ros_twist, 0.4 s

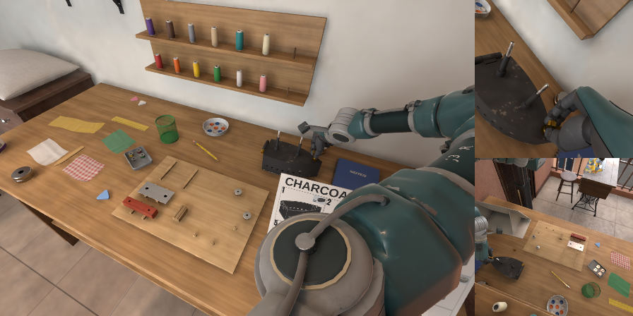R 146 -706 111, -1 1 -100, 43 -90 -1, 3, tips 15 38 124, 23 55 126, 6 57 125, -10 42 56, -22 41 51. Base. Head -60 45. Camera 91 -78 657, 36 -61 -71, -86 -51 0

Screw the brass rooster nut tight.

twist: {linear: {x: 0.001, y: -0.005, z: 0.003}, angular: {x: -0.02, y: 0.00, z: -1.42}}
gripper: {position: 0.000}
thumb: {thumb_x: 0.000, thumb_y: 0.000, thumb_z: 0.000}
index: {index_x: 0.000, index_y: 0.000, index_z: 0.000}
middle: {middle_x: 0.000, middle_y: 0.000, middle_z: 0.000}
ring: {ring_x: 0.000, ring_y: 0.000, ring_z: 0.000}
little: {little_x: 0.000, little_y: 0.000, little_z: 0.000}
cmd_vel: {linear: {x: 0.000, y: 0.000}, angular: {z: 0.000}}
head: {pan: 0.00, tilt: 0.00}
